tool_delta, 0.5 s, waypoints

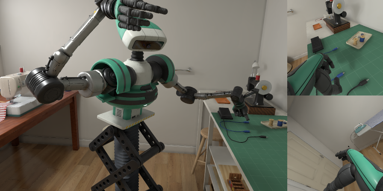R 31 -66 584, 92 20 -34, -36 9 -93, 96, tips 15 -12 123, 21 106 124, 4 106 125, -13 107 122, -28 104 102. L 624 466 1272, 38 91 -14, -21 -6 -97, 18, tips 17 -24 106, 17 -70 107, 6 -44 74, -10 -40 66, -22 -39 60. Base. Camera 555, 0 25 97, 100 -1 0

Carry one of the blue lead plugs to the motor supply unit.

R500501500 L475477593511496492501t500499500i500500500m500500500r500500500l500500500 B500500500
